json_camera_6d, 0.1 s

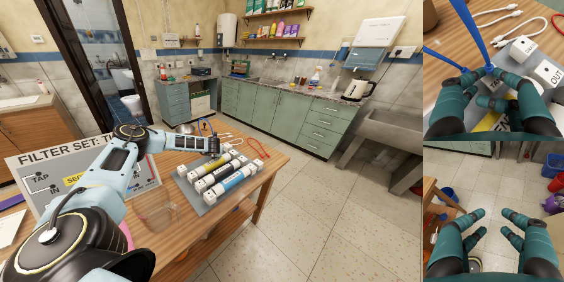R 595 171 205, 41 31 86, 79 34 -50, 26, tips 18 -21 131, 19 21 131, -19 21 131, -19 -20 131. L 23 65 815, 9 20 98, 99 8 -11, 7, tips 18 5 130, 19 -19 131, -19 -37 131, -19 -19 105. Base. Head 37 34. Camera 570, 0 -82 -57
{"right": {"position": [0.595, 0.171, 0.205], "rotation": [0.448, -0.887, 0.109, 0.795, 0.340, -0.503], "gripper": 0.026, "thumb": [0.018, -0.021, 0.131], "index": [0.019, 0.021, 0.131], "middle": [-0.019, 0.021, 0.131], "ring": [-0.019, -0.020, 0.131]}, "left": {"position": [0.023, 0.065, 0.815], "rotation": [0.101, -0.977, 0.186, 0.991, 0.082, -0.106], "gripper": 0.007, "thumb": [0.018, 0.005, 0.130], "index": [0.019, -0.019, 0.131], "middle": [-0.019, -0.037, 0.131], "ring": [-0.019, -0.019, 0.105]}, "base": [0.000, 0.000, 0.000], "head": [0.644, 0.601]}

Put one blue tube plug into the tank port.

{"right": {"position": [0.595, 0.171, 0.206], "rotation": [0.448, -0.887, 0.110, 0.795, 0.339, -0.504], "gripper": 0.026, "thumb": [0.018, -0.021, 0.131], "index": [0.019, 0.021, 0.131], "middle": [-0.019, 0.020, 0.131], "ring": [-0.019, -0.021, 0.131]}, "left": {"position": [0.023, 0.065, 0.814], "rotation": [0.107, -0.975, 0.195, 0.990, 0.086, -0.113], "gripper": 0.000, "thumb": [0.018, -0.018, 0.117], "index": [0.019, 0.022, 0.105], "middle": [-0.019, -0.037, 0.131], "ring": [-0.019, -0.019, 0.106]}, "base": [0.000, 0.000, 0.000], "head": [0.642, 0.602]}
